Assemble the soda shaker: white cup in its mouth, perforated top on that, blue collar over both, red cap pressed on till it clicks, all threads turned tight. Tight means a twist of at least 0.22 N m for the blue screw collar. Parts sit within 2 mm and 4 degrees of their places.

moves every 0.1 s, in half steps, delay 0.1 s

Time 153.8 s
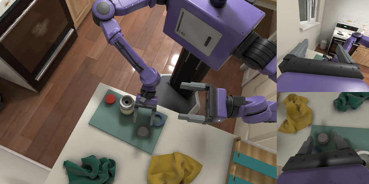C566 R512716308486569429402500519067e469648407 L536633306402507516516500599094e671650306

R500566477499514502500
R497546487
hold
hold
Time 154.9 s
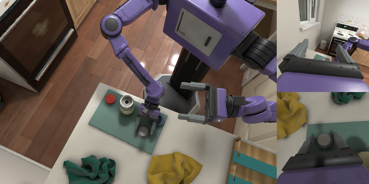C566 R513730302478569431405500530067e476657399 L536633306402507516516500599094e671650306

R496532491
R498528493
R501518498
hold
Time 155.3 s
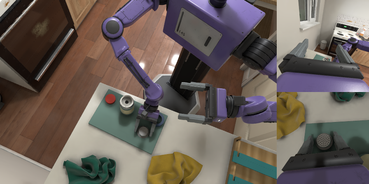C566 R513734301478569431404499530067e477660398 L536633305402507516516500599094e671650306

hold
R500500500500502500476
hold
hold
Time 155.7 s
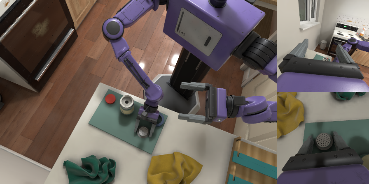C566 R513735301478569431405499530063e478661398 L536633306402507516516500599094e671650306

hold
hold
R499500502500500500496
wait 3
R501486504
R501470511500502500500
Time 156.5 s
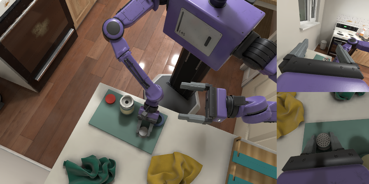C566 R512735301477569431405499531047e478661398 L536633306402507516516500599094e671650306

R500444531500508500500
R498428553500516500500
R497420578500522500500
R498420593500526500500
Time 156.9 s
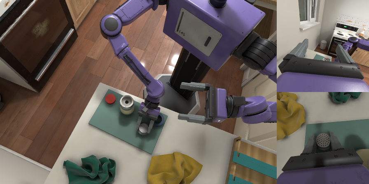C566 R513728305475569432406500534047e475656400 L536633305402507516516500599094e671650306

R497424603500526500500
R496428607500526500500
R491432609502528501500
R487434608502528501500
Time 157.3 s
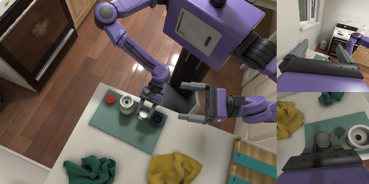C566 R512715321466568435412500547047e470646405 L536633306402507516516500599094e671650306

R480442596502524501500
R475452578500520500500
R472468548
R475482524
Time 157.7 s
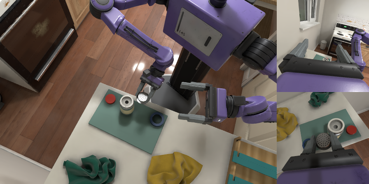C566 R510705337458569441419500558047e467637412 L536633306402507516516500599094e671650306

R483492508
hold
hold
hold
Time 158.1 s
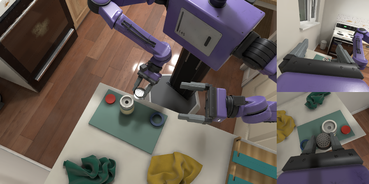C566 R506702340456569442421500561047e465636416 L536633306402507516516500599094e671650306

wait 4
R500500500
hold
hold
R484500491
R467498483
R445500473
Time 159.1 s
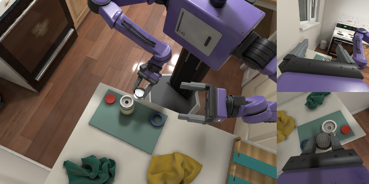C566 R506702340456569442420500561047e465636416 L536633306402507516516500599094e671650306

R434502468
R434508468
R442510470
R460514479
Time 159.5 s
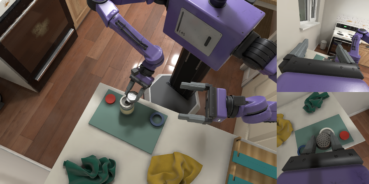C566 R496703335456569442420500561047e463637421 L536633306402507516516500599094e671650306

R476514487
R489514495
R496514499
R500512500
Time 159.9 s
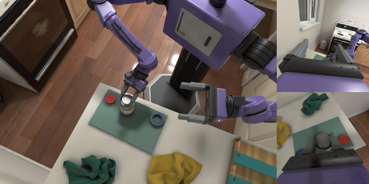C566 R491705332456569442420500561047e462639423 L536633306402507516516500599094e671650306

R500508500500500500521
R500504500
hold
hold
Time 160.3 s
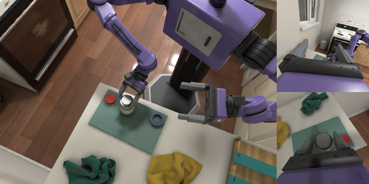C566 R491707332456569442421500561068e462640423 L536633306402507516516500599094e671650306

hold
hold
R503482505495498503526 L495526503501498496500
R505470514490494506500 L488552505505494491500
R509472529482490512500 L482578505508488479500
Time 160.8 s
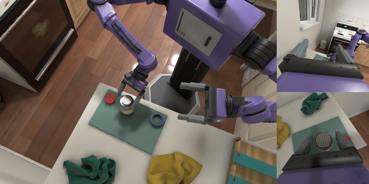C566 R491705333456567441420501560093e462640423 L536635306402508515515499599094e671650306

R513488543475486516500 L478588506512484470500
R517508550469482516500 L474590503514480464500
R519524551466480518500 L475588501516478463500
R520536549466480518500 L475584499516476463500
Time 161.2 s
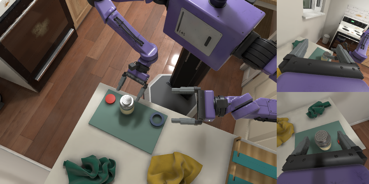C566 R493704339456554428415502553094e461640429 L532649306403524508506491599094e669646304

R519542545466480518500 L476582498516476463500
R516548540464480517500 L478582498515476461500
R516552533464480517500 L480584499515476461500
R511552522469482516500 L481584501515476461500
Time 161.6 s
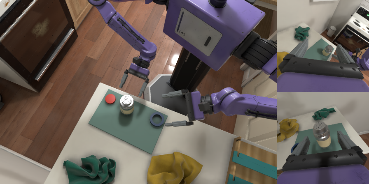C566 R497712347461532413409502541094e460651437 L528665306412546497487482597094e659634297

R508546510475484514500 L482584504517476461500
R502536499483488510500 L484584504517476461500e416450473
R500526494490494506500 L488586505515476461500
R498516493495498503500 L492584508514476462500
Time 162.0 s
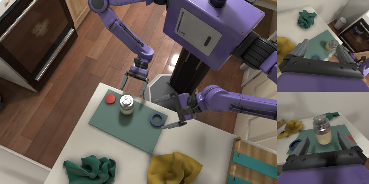C566 R497718348466519408406500535094e460657436 L525677307423563492471478593094e649626294

L495584511514476462500
L499584512514476462500
L502584515515478461500
L504582516515478461500
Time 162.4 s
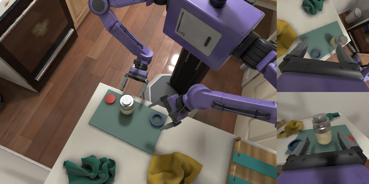C566 R497720348466518408406500534094e461658435 L524692309440579488454479586094e634621291

L508582517517478461500
L511582520516476463500
L515582521516476463500
L516580523514476462500
